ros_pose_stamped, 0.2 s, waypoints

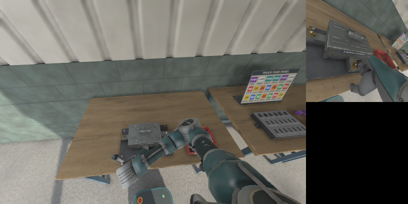R 304 18 886, 0 -1 -100, 78 -63 1, 29, tips 15 18 124, 15 81 125, 6 44 74, -10 41 66, -22 39 59. Base. Head -8 47. Camera 133 -16 1569, 67 -9 -73, -14 -99 0
pose: {position: {x: 0.3041, y: 0.0182, z: 0.8855}, orientation: {x: 0.902, y: 0.432, z: -0.003, w: 0.006}}
gripper: {position: 0.0294}
thumb: {thumb_x: 0.0153, thumb_y: 0.0180, thumb_z: 0.1241}
index: {index_x: 0.0146, index_y: 0.0814, index_z: 0.1252}
middle: {middle_x: 0.0062, middle_y: 0.0436, middle_z: 0.0741}
ring: {ring_x: -0.0099, ring_y: 0.0406, ring_z: 0.0661}
little: {little_x: -0.0216, little_y: 0.0393, little_z: 0.0591}
base: {forward: 0.0000, left: 0.0000, turn_left: 0.000}
head: {pan: -0.141, tilt: 0.819}

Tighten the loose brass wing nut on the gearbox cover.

pose: {position: {x: 0.3076, y: 0.0098, z: 0.8876}, orientation: {x: 0.899, y: 0.438, z: -0.002, w: 0.003}}
gripper: {position: 0.0000}
thumb: {thumb_x: 0.0173, thumb_y: 0.0463, thumb_z: 0.1165}
index: {index_x: 0.0186, index_y: 0.0502, index_z: 0.1182}
middle: {middle_x: 0.0062, middle_y: 0.0436, middle_z: 0.0711}
ring: {ring_x: -0.0099, ring_y: 0.0406, ring_z: 0.0631}
little: {little_x: -0.0206, little_y: 0.0393, little_z: 0.0571}
base: {forward: 0.0000, left: 0.0002, turn_left: 0.001}
